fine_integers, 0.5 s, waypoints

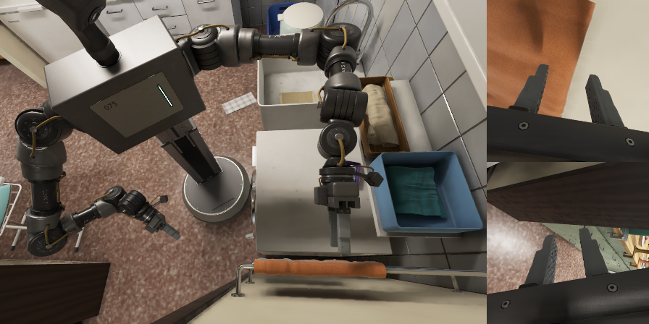R 420 -165 143, 75 32 -58, 53 23 81, 28. L 717 257 542, 82 -50 -26, 23 -12 97, 46. Base. Camera 679 126 1042, -40 9 -91, 47 87 -12
42036,-16453,14271,13295,20240,10406,2786,71720,25729,54244,16452,9375,7011,4606,0,0,0

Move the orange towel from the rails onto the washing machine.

42242,-16187,14350,13295,20239,10406,2786,74225,30099,54253,16569,8971,6636,4606,-2,0,0
